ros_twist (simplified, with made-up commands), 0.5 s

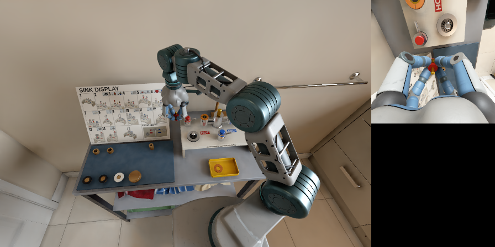R 498 156 214, 0 -1 -100, -59 81 -1, 18, tips 0 -19 156, 18 0 157, 0 19 157, -19 0 157. Base. Head -5 50. Camera 17 157 727, 64 -6 -77, -9 -100 0

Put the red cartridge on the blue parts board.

twist: {linear: {x: -0.018, y: 0.169, z: -0.053}, angular: {x: 0.00, y: 0.00, z: -0.72}}
gripper: {position: 0.004}
thumb: {thumb_x: 0.000, thumb_y: 0.000, thumb_z: 0.000}
index: {index_x: -0.002, index_y: 0.000, index_z: -0.002}
middle: {middle_x: -0.002, middle_y: -0.002, middle_z: -0.002}
ring: {ring_x: 0.000, ring_y: 0.000, ring_z: 0.000}
cmd_vel: {linear: {x: 0.000, y: 0.000}, angular: {z: 0.000}}
head: {pan: 0.00, tilt: 0.00}
